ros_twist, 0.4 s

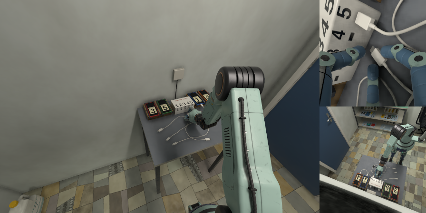R 570 -225 25, 78 -11 -61, -60 9 -79, 26, tips 0 -21 146, 19 11 147, -18 11 146. Base. Camera 50 184 713, 68 -23 -70, -32 -95 0

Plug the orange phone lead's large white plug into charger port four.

twist: {linear: {x: -0.010, y: 0.004, z: -0.016}, angular: {x: 0.00, y: 0.00, z: -0.02}}
gripper: {position: 0.026}
thumb: {thumb_x: 0.000, thumb_y: 0.000, thumb_z: 0.000}
index: {index_x: 0.000, index_y: 0.000, index_z: 0.000}
middle: {middle_x: 0.000, middle_y: 0.000, middle_z: 0.000}
cmd_vel: {linear: {x: 0.000, y: 0.000}, angular: {z: 0.000}}
